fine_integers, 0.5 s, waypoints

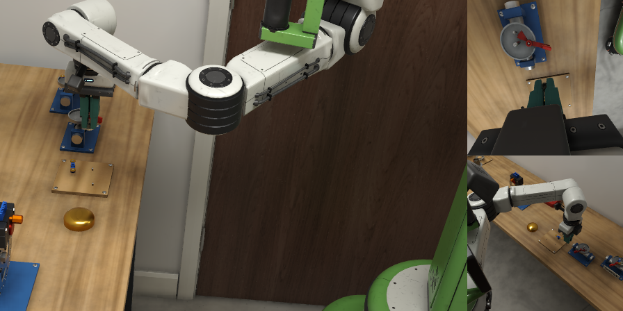R 792 145 93, 0 0 -100, -98 -20 0, 7. Camera 340 1433 936, 9 -83 -55, -97 -19 12
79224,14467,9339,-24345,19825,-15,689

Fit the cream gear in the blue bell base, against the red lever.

83606,6747,10264,-24344,19814,-58,0
